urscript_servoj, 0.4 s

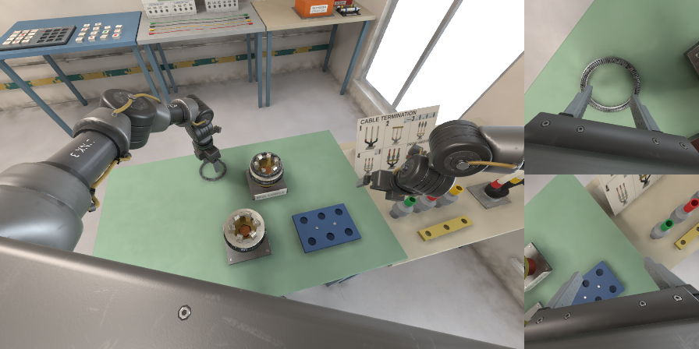R joints 94 41 -116 120 -63 -34 -13, 518 -275 204, 42 -1 -91, -4 -100 0, 110. L joints 76 21 -119 45 -55 13 -89, 621 329 42, 0 -1 -100, -52 -85 1, 66. Torso joints 917. Base. Camera 121 13 753, 56 11 -82, 19 -98 0
servoj([1.6324, 0.7187, -2.0167, 2.0976, -1.0917, -0.5861, -0.2341]) # right
rq_move(0) # right
servoj([1.3188, 0.3601, -2.0776, 0.7927, -0.9653, 0.2245, -1.5596]) # left
rq_move(101) # left
set_torso([0.917])
set_base([0.000, 0.000, 0.0000])

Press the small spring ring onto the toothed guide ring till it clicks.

servoj([1.6330, 0.7179, -2.0169, 2.0996, -1.0933, -0.5870, -0.2312]) # right
servoj([1.2618, 0.2914, -2.1223, 0.6419, -0.9293, 0.2881, -1.6011]) # left
set_base([0.000, 0.000, -0.0002])
